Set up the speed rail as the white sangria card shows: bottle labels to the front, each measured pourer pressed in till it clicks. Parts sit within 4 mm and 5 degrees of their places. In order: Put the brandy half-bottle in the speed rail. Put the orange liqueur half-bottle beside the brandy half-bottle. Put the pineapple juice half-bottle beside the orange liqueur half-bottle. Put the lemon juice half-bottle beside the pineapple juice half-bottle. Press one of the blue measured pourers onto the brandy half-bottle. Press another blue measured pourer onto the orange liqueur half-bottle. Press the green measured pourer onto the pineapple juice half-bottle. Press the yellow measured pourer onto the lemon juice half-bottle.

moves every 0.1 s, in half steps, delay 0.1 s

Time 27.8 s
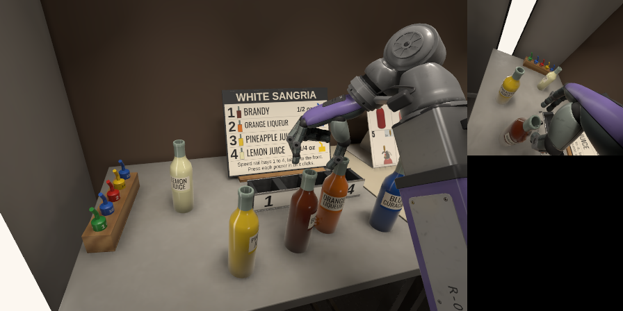C527 R541555359500600500408500538051t515515622i523580623m506580623r491531578l482532570e571524335

hold
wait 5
R504498499
hold
hold
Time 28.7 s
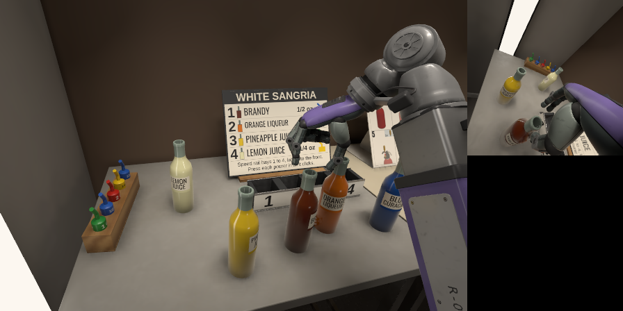C527 R540556359500600500407500537051t515515622i523580623m506580623r491531578l482532570e571524335

hold
R502528500t500502500m500498500
R502558500t500505500i500497500m500495500
R502572500m500495500
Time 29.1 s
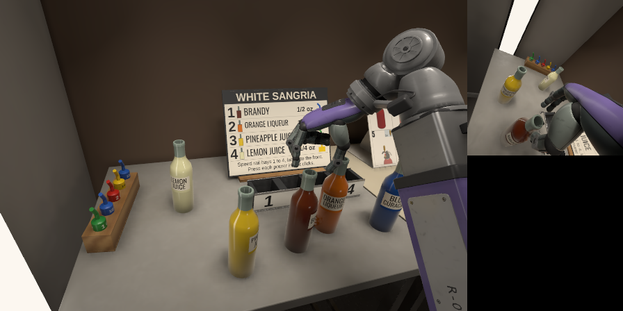C527 R541559359500600500407500537049t515516622i523580623m506579623r491531578l482532570e571525335

R502560500i500497500m500495500
R502536502i500495500m500496500
Ri500495500
Rt499502500
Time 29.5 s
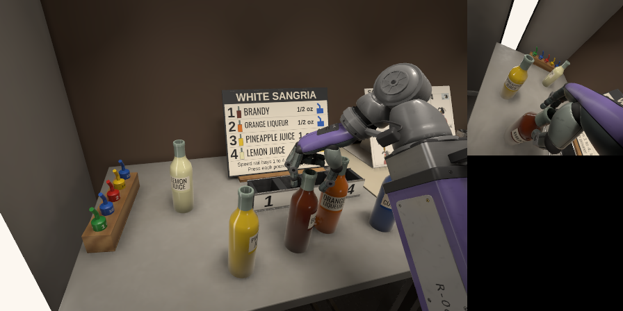C527 R541569359500600500407500537040t516519622i523574623m506573623r491531578l482532570e571536334

Rt500502500i500497500m500498500
Rt500509498i500495499m500495498r500500498l501500498
Rt500502500i500495500m500497500r499500500l500501500
Rt500504500i500495500m500496500r499500500
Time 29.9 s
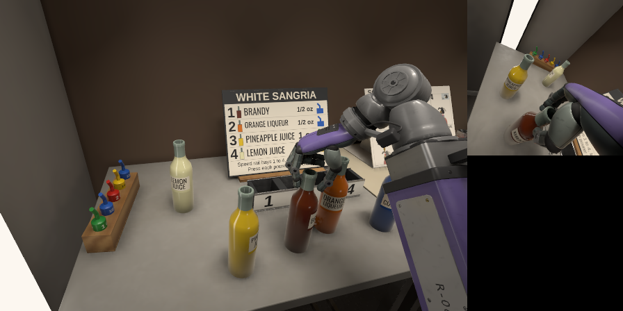C527 R541569359500600500407500537030t515525621i523569623m506569622r491531577l482532569e571536334

Rt500505501r500500501
Rt500509500i500499500m500496500l501500501
Rt500504500m500496500
Rt500504498i500496499m500498499r500500499
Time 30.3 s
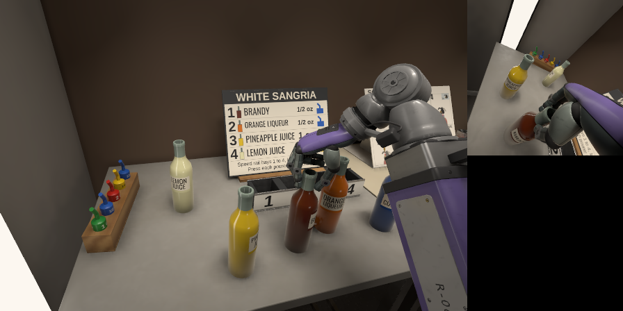C527 R541569359500600500407500537024t515529622i524567623m506566623r491531579l482532570e571536334

Rt501515495i499489498m500493497r500499496l501499498
Rt502521492i498487497m500490496l501499496
R502492498r500499496l502499496
R502480498t503521492i498487497m500490496r500499496l502500496
R502466500t503523491i498486497m499489496r500499496l502500496
R502452500500502500500t504526489i498485496m499488495r500499496l501499496
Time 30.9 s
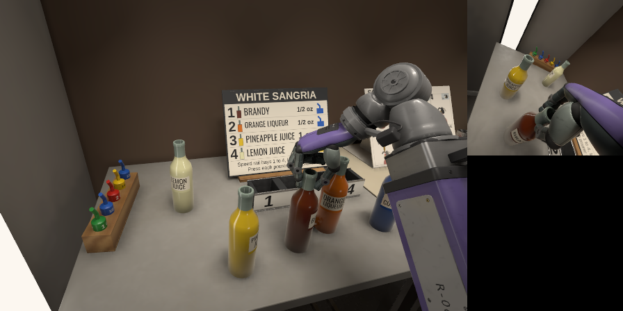C527 R541568359500600500407500538021t515529622i523565623m506565622r492530574l483531566e571535334

R499446506500510500500t504528487i498483495m499487494r500499496l501499496
R493450516500522500500t504529487r500499496l500499496
R488460531500532500500r500499496
R484468540500538500500r500499496l500500498
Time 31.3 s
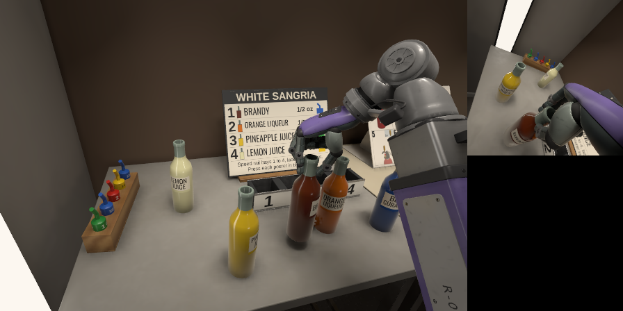C527 R540560360500600500410500543020t515530621i524565623m505564622r492529570l484530560e570527334

R484470548500542502500r500500496l500501499
R482468549500542502500
R482466551502542500500
R482466549502542500500r500500497l501500500
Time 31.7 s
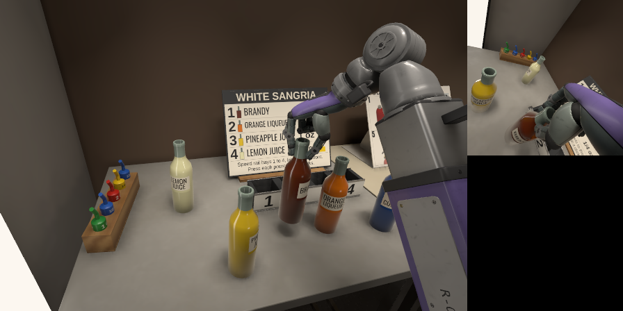C527 R536554369500600499424500566020t515530622i524565623m505564622r492528566l483531557e564522337

R484466548502544500500
R483468546502544500500
R484470548502542500500
R482478551502542502500
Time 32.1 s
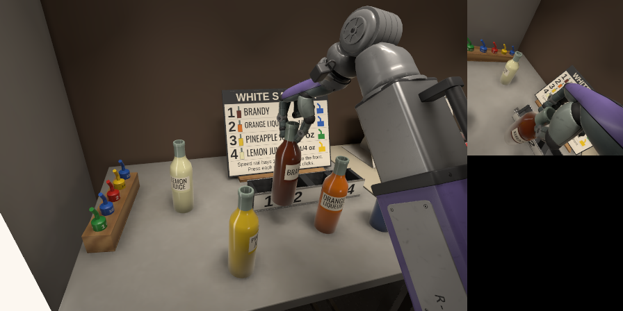C527 R533549379500600499446501584020t515530622i524565623m505564622r492528565l483531557e556516341

R483486555502542502500
R483496555502544500500
R484502552500540500500
R485504546502536500500
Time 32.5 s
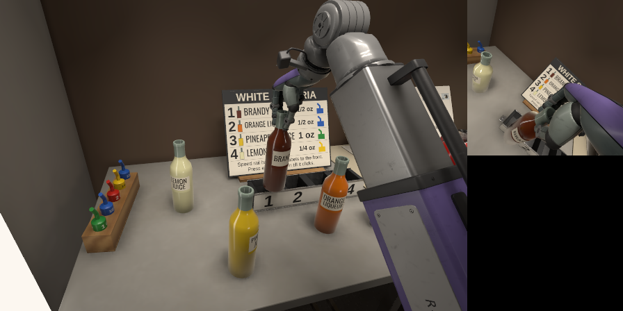C527 R529547389500600500472500596020t515530622i524565623m505564622r492528565l483531557e548514347

R487504537502530500500
R491502524502522500500
R497500515500514500500
hold
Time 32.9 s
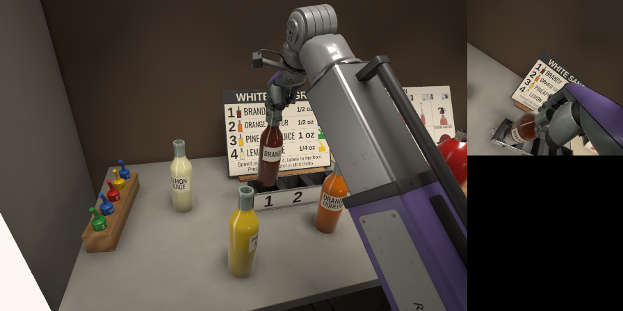C527 R526548397500600500492500600020t515530622i524565623m505564622r492528565l483531557e540515352

R500496502
hold
hold
hold
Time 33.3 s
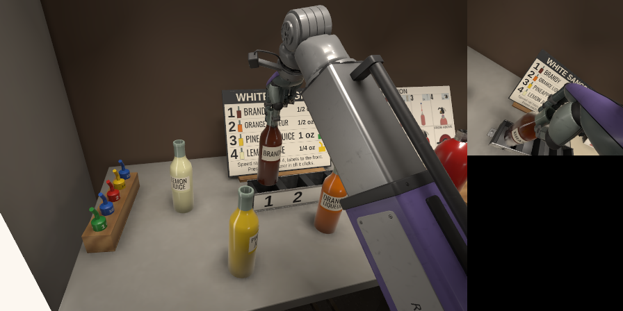C527 R526549398500600500495500600020t515530622i524565623m505564622r492528565l483531557e539515353

R502508498
R500522500500496500500
R500536500
R502544498
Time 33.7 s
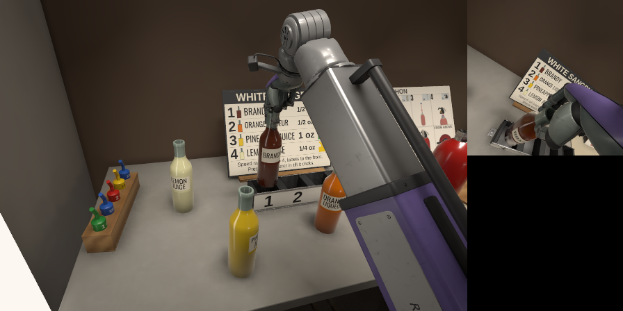C527 R525551398500600500494500600020t515530622i524565623m505564622r492528565l483531557e539517353

R504556497502498500500
R505564497502496500500
R505554497
R504536497
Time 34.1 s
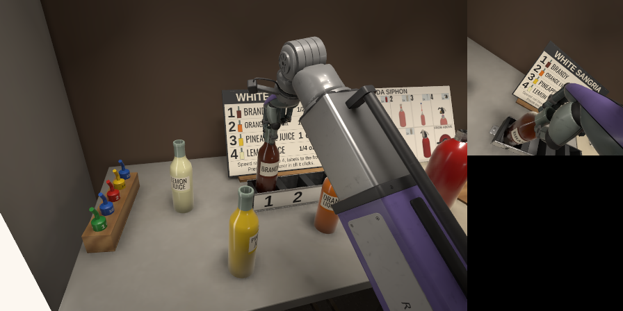C527 R526562398501600500492500600020t515530622i524565623m505564622r492528565l483531557e540527352

R502518498
R502508500i497482495r500501498
hold
hold
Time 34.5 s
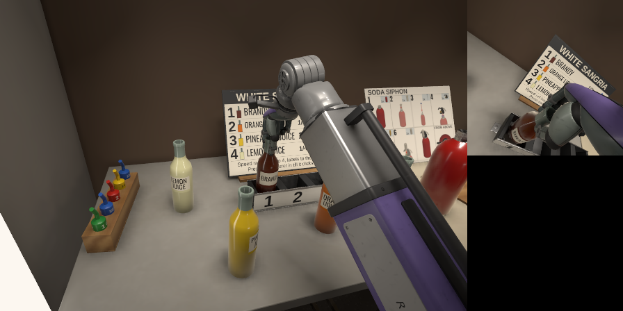C527 R526568398500600500491500600020t515530622i525565623m505564622r492528565l483531557e541532352

hold
R502504498t502515495i498491498m500494498r500500499
R502506498t501500500i500501500m500501500r500499500l501500500
Rt500499500r500499500l501500500
Rr500500499l499500500
Rt500499500i500501500m500500499r500501500l499500500
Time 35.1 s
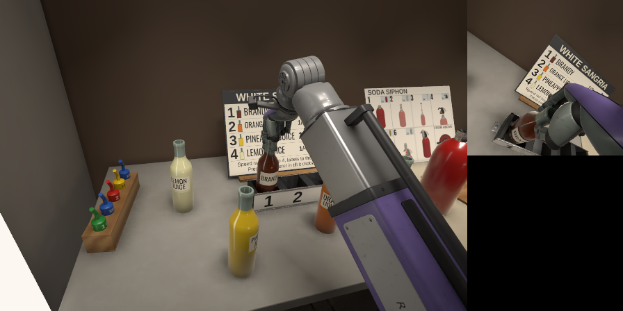C527 R526568398500600501491500600023t515528622i525566623m505566622r493528565l484531556e541533352

R502496500m500501500
R502476500t500495500i500505500m500505500l501500501
R502452498t500491500i499508500m501510501r499500503l500500506
R504436497t500490500i499510500m501512501r499499506l500499507
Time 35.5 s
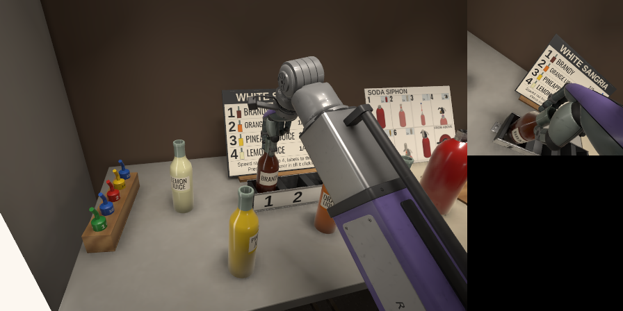C527 R526568398501600500491500600027t515526622i525568623m505568622r493529565l483530556e540532352

R509434494498496500500t500491500i499509500m501510500r499501509l500501509
R534442485498486500500t500495500m500505500l500501505
R559454469500478500500m500501500r500502505l500501503
R584474454500470502500l500501502
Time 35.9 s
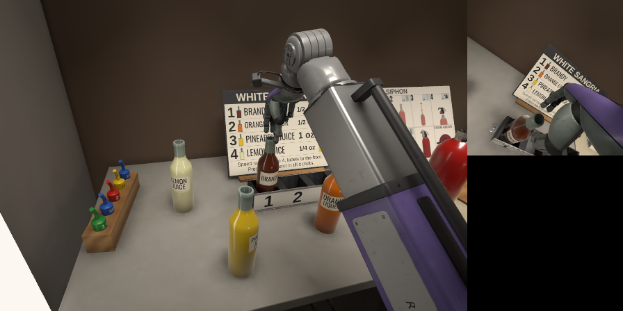C527 R528556397500600500488500599050t515515622i524579623m506581623r492530574l483531565e543521352

R598488441500466502500r500501503l500502505
R606498433500462500500
R604504433500464498500
R595506437500466498500
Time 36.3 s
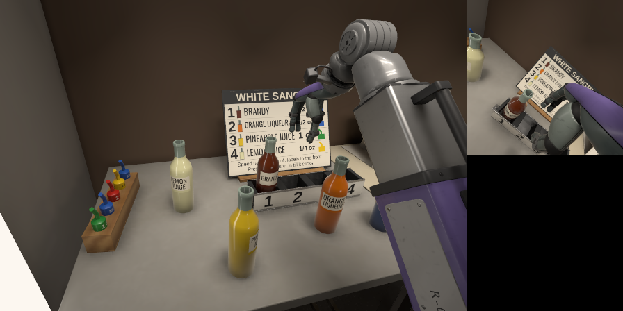C527 R545553387500600501467499594050t515515622i524580623m506580623r492531578l482532569e562520344

R585506445498470500500l500500501
R561506461498478500500
R542510475498486500500
R522510487498492498500
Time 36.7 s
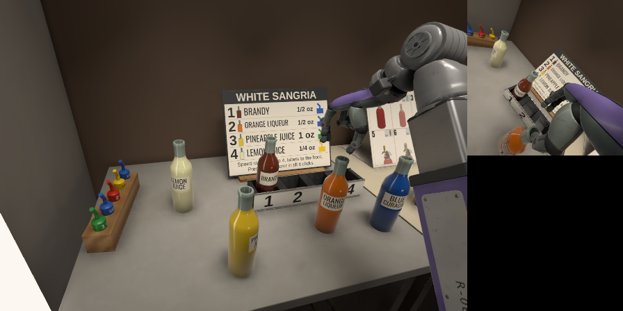C527 R560554377499600501449499586050t515515622i524580623m506580623r492531579l482532570e579522337

R511508494
R505504497
hold
R502498498500500500500
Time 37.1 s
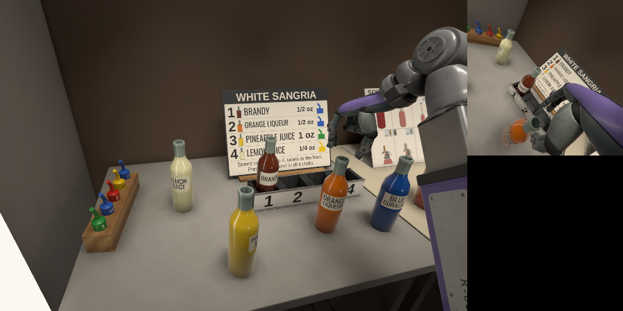C527 R563556375500600500446500584050t515515622i524580623m506580623r492531579l482532570e582524336

hold
hold
R502530500t500503500i500499500m500496500
R502558500t500505500i500495500m500495500
R502570498t500504500i500492500m500495500
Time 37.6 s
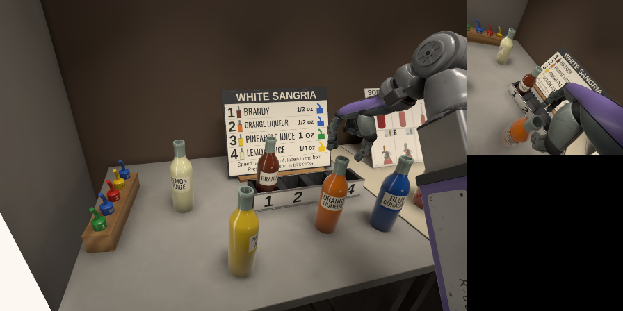C527 R563559375500600500446500584048t515516622i524579623m506578623r492531579l482532570e582525336

R502558498i500498500m500495500
R502536498t500501500i500497500
Rt500501500
Rt500504500
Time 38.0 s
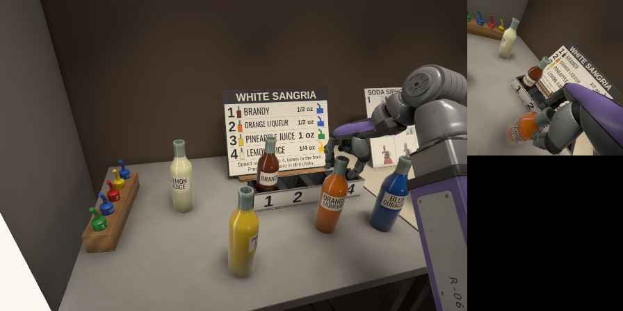C527 R563569375500600500446500584039t515519622i524574623m506572623r492531579l482532570e582535335

R502498500t500505499i500496499m500497499r500500498l500500499
Rt500501500i500499500m501500500r500500499l500500501
Rt500502500i500497500m500497500l500500501
Rt500505500i500496500m500495500
Rt500509500i500494500
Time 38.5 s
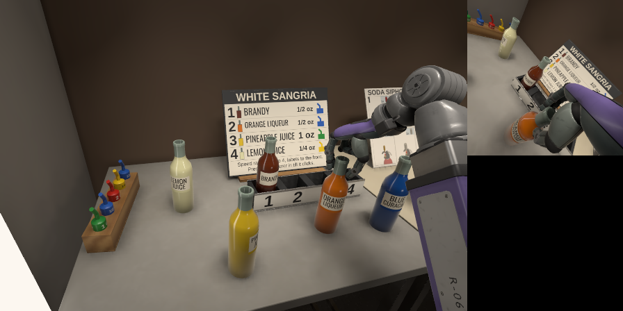C527 R563569375500600500446500584033t515523622i524570623m506571623r492531578l482532570e582536335

Rt500509500i500495500m500496500
Rt500501500i500495499m500501500
Rt501509497i499495499m500495498r500500498l501500499
Rt502520492i498490497m500489495r500499496l501499496
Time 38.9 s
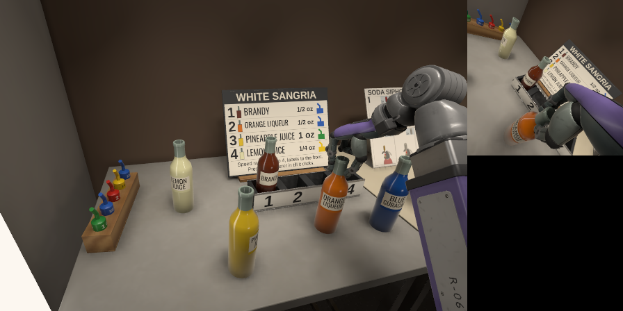C527 R563569375500600500446500584023t515528622i524566623m506567623r492531578l482532570e582536335

Rt502521492i498490497m500489496l502499496
R502492500i499489498m499489497r500499496l502499496
R502482500t502519493i499489498r500499496l502499496
R502466500t502520492i498488497m499488496r500499496l501499496
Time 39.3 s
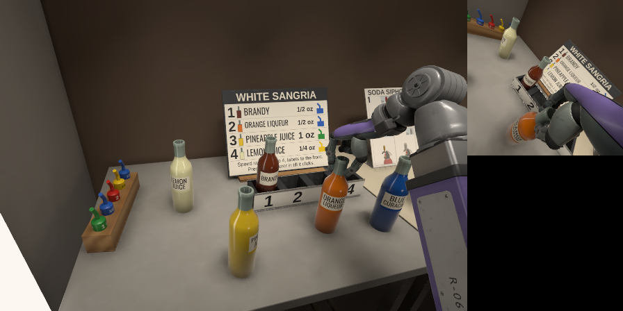C527 R563569375500600500446500584021t515530621i524565623m506566622r492530575l483531566e582536335

R502450500500498500500t502524490i498487496m500487494r500499496l501499496
R496436509500490500500t503527489i498486496m500486494r500499496l500500497
R485430524500480500500t503528488i498485496m500485494r500499496l500500497
R472430543500472500500t503528487r500499496
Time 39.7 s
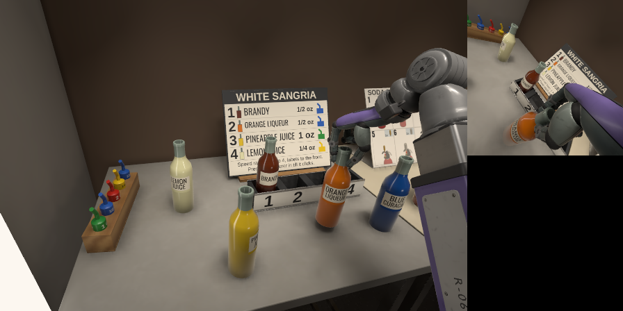C527 R563561375500600500444500583020t515529622i524564623m506565623r492529570l484530561e582529336

R463430559500466502500r500499496l500501498
R458440572500462502500
R456458581500462502500
R458478580500464500500t503527488i497486496r500500497l500500499
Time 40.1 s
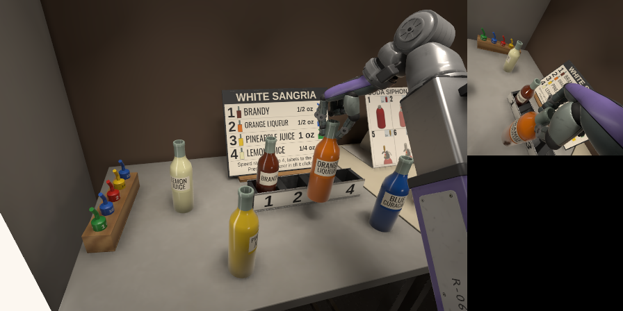C527 R556549386500600500427500569020t515530622i524564623m507565623r492528566l483531558e580516351

R464494573502470502500t503526489m498485493
R473502557502476502500
R482506539502484502500t503525490i498487497m499486494r500501498
R490504520500490502500
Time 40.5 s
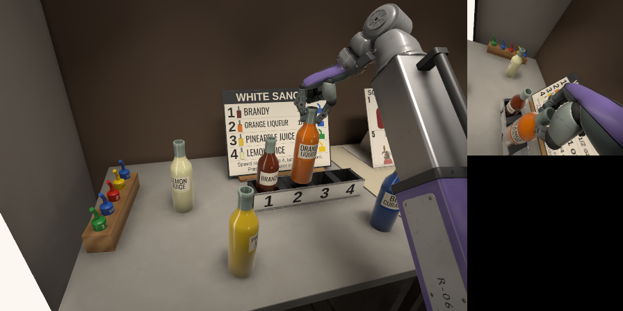C527 R549547400500600500415500552020t515530622i523564623m505565623r492528564l483531556e576513369

R496502509500494500500
hold
Rt502524490i499488497m500488495
Rt502523491i499489497m500489495
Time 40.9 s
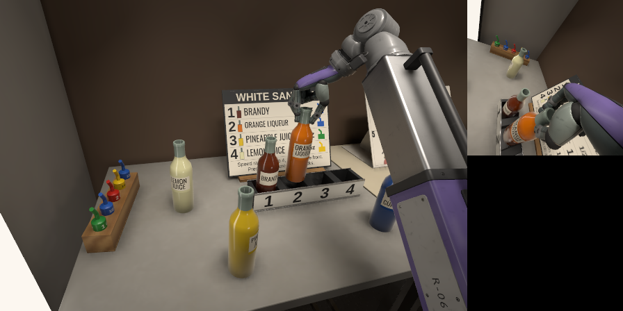C527 R547549403500600500412500548020t515529622i523564623m506565623r492529564l483531556e575514374

Rt502522491
hold
R502494498t502525490i497488497m499487495
Rt503527488i497486496m499486494
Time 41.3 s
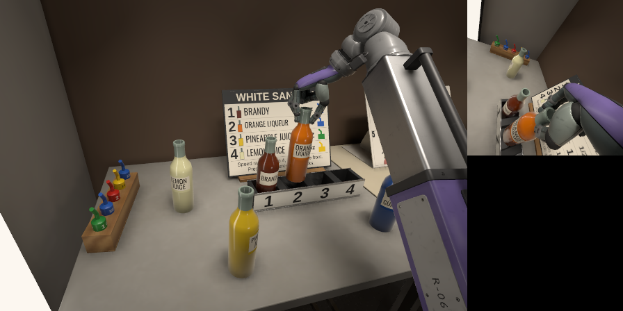C527 R547549403500600500412500548020t515529622i524564623m507565623r492529564l483531556e575514374

Rt503528488m499485494
hold
hold
R502508498
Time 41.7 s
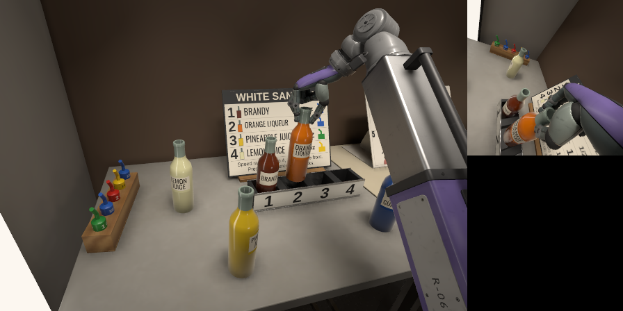C527 R547549404500600500412500548020t515530622i524564623m506565623r492529564l483531556e575514374

R502522498
R504538497
R504546497
R504556497
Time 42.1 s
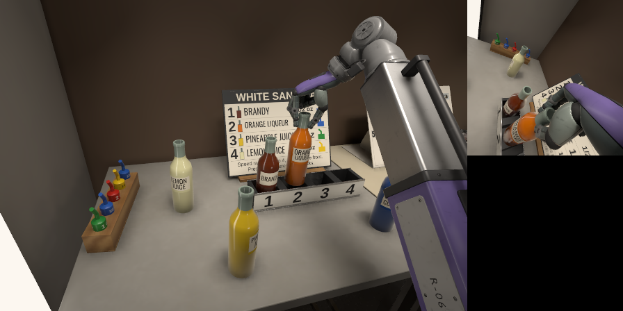C527 R547553404500600500412500548020t515530622i524564623m506565623r492529564l483531556e575518373

R503560495t503527488m500486494
R503550495
R501534496
R502518498
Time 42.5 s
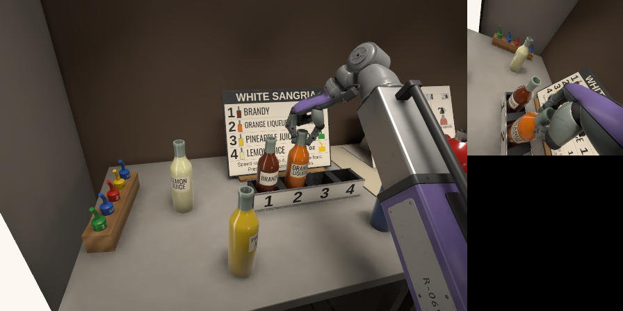C527 R547565403500600500412500548020t515529622i524564623m507565623r492529564l483531556e575529372

R502508498
hold
hold
R502504498t501514495i499493498m499493497
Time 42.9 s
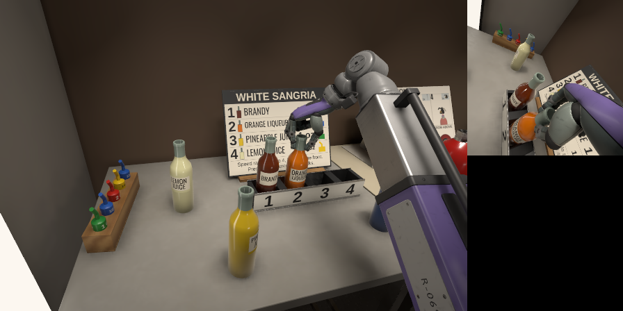C527 R547568403500600500412500548020t515529622i524563623m507565623r492529564l483531556e575531372

Rt500501500i500501500m500501500r500500499
Rt500499500r500500499
Ri500501500r499500500
R502502500i500501500m500501500r499500500
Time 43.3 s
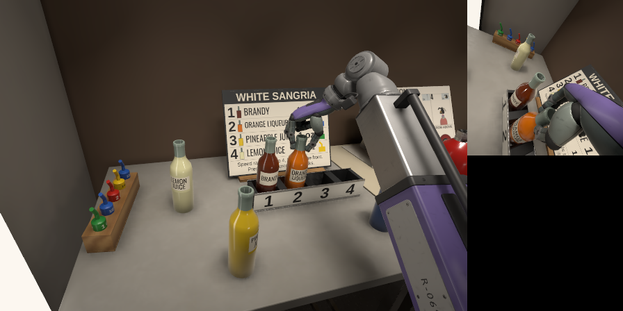C527 R547568403500600500412500548024t515527622i524565623m507566623r493529563l483531556e575531372

R502498500t500500499i500501500r500501500
R502478500t500496500i500505500m500505500r500500501l500500501
R502456498t500492500i500508500m500508500r500501507l500501505
R502438498t500489500i500510500m500510500l500499507
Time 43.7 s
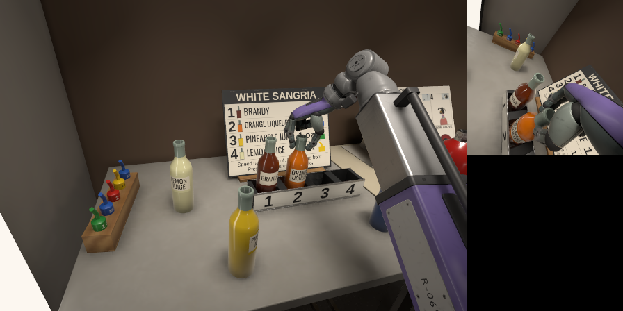C527 R547566403500600500412500548030t515525622i524568623m507570623r492529565l482531557e575531372

R499438494t500491500i500510500m500509500l500501507
R489448478500496502500t500495500r499502507l500501507
R476464454500492502500r499502507
R460476429500488500500r499501504l500501504
